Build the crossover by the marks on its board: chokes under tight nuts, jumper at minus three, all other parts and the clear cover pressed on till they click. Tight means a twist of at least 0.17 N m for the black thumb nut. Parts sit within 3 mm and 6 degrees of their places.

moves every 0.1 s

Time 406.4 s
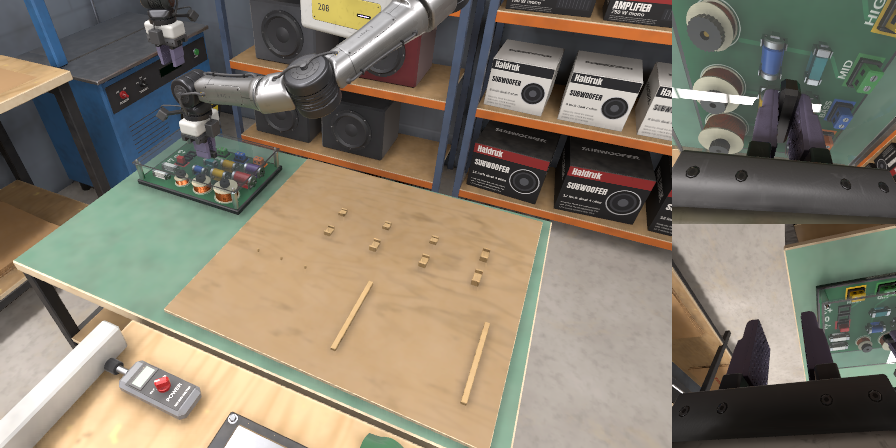C541 R385632576500600500591500458032e391567655 L415667513500600500542500591014e489605481

L500515500
L500509500
L500503500
L500499500
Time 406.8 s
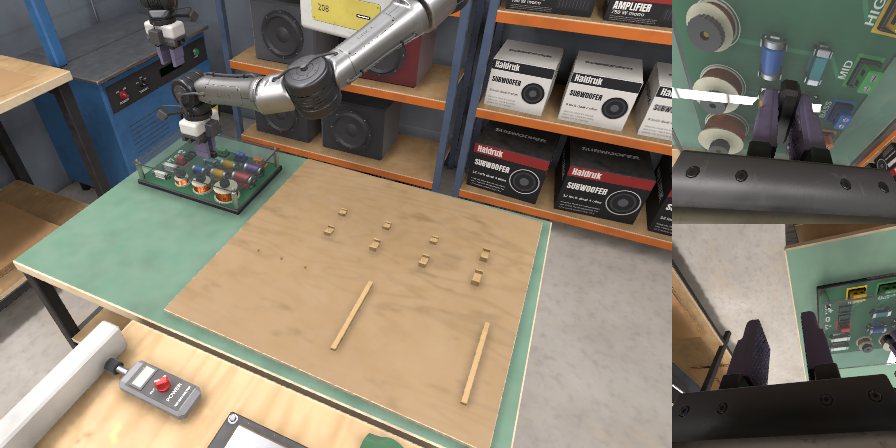C541 R385632576500600500591500458032e391567655 L415667513500600500542500591014e489606481

L499497500
L499496500
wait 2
L499497500500500500510
L499497500500500500507
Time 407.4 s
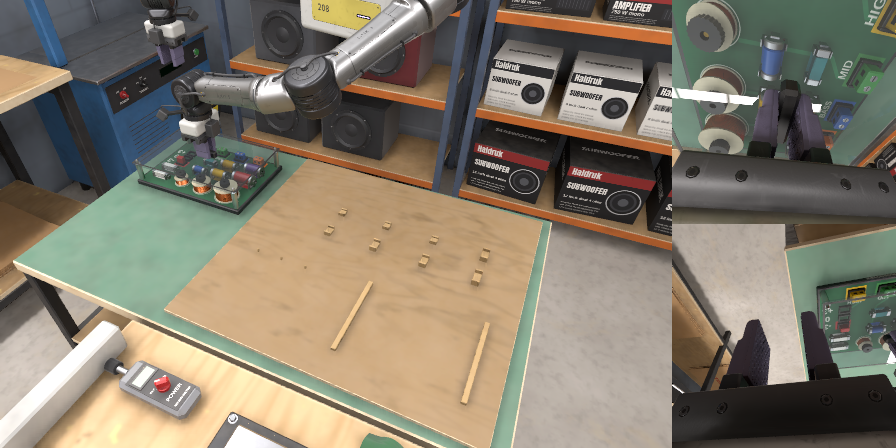C541 R385631576500600500591500458032e391567656 L415667513500600500542500591014e489606481

hold
hold
hold
hold
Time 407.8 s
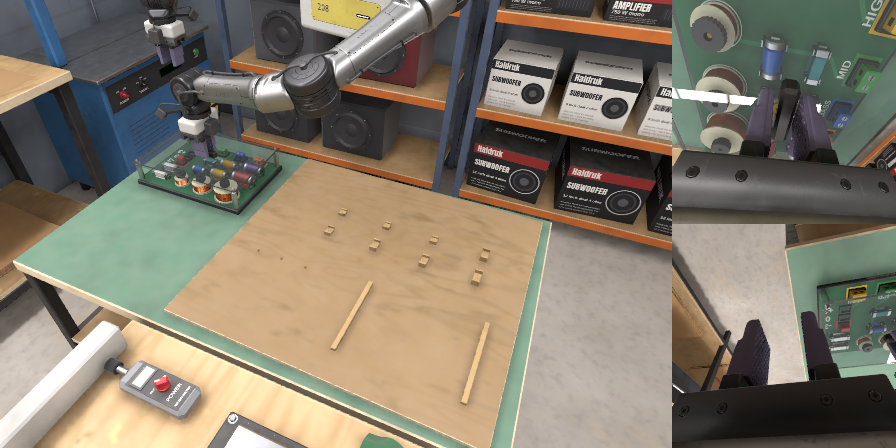C541 R385631576500600500591500458032e391567656 L415666513500600500542500591021e488605481

hold
L501501500
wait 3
L500492500
L500481500
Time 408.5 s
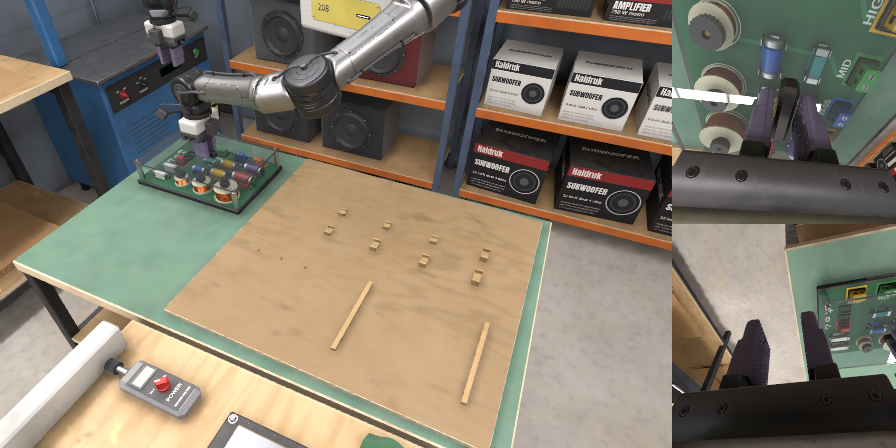C541 R385631576500600500591500458032e391567656 L415666513500600500542500591021e489605480

L500468500e498483491
L500461500500500500539e497478490
L500457499e497476490
L500458500
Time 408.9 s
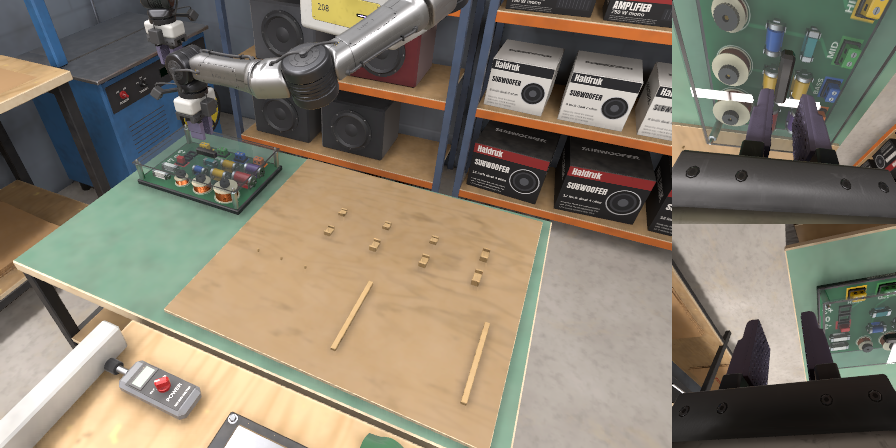C541 R385631576500600500591500458032e391567656 L415651513500600500542500591021e488597476

L500466500
L500475500
L500487500
hold
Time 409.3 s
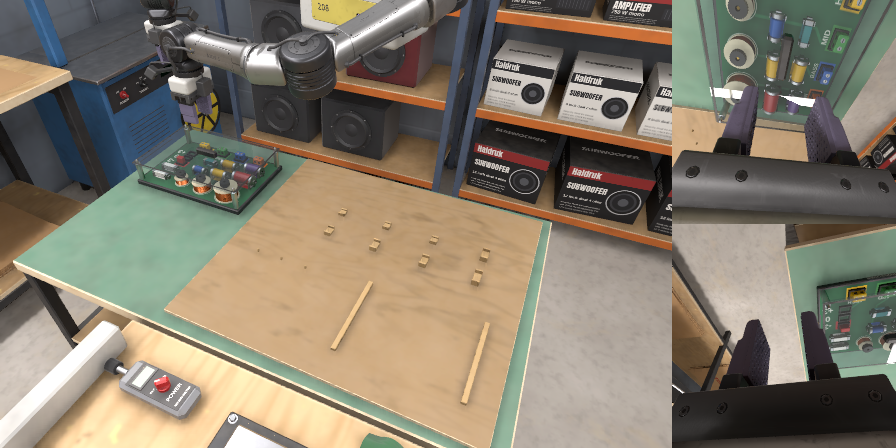C541 R385631576500600500591500458032e391567655 L415640513500600500542500591049e487592475

hold
hold
hold
hold
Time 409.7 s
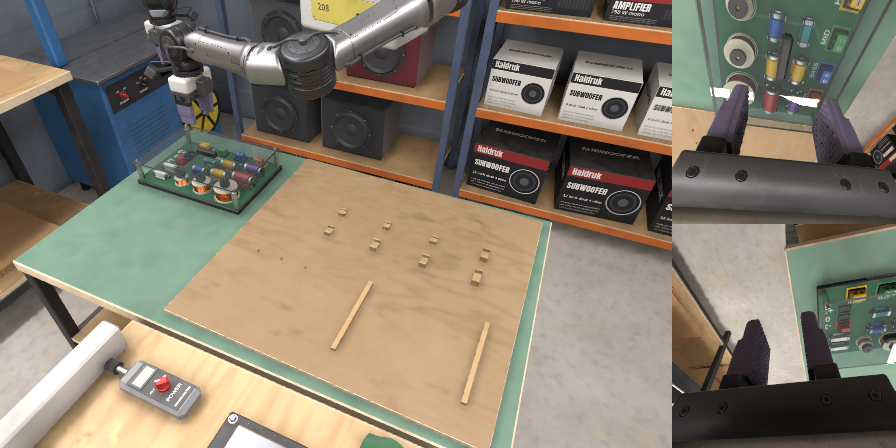C541 R385631576500600500591500458032e391567655 L415640513500600500542500591060e487592475

hold
hold
hold
hold
